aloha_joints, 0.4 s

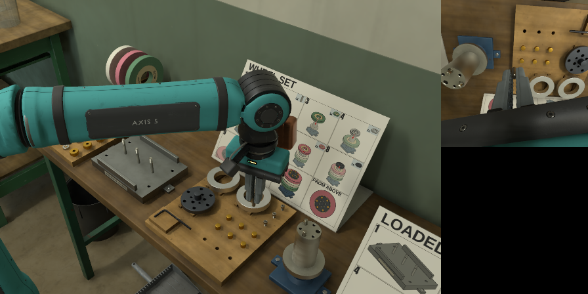R joints 52 -9 102 1 87 -52, 374 -399 1027, 0 1 -100, 0 100 1, 7. Base. Camera -211 -608 1644, 70 34 -62, 44 -90 0
[0.910, -0.151, 1.772, 0.009, 1.521, -0.911, 0.06, 0.000, 0.000, 0.000]

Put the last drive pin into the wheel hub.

[1.020, 0.018, 1.585, 0.003, 1.537, -1.021, 0.00, 0.000, 0.000, 0.000]
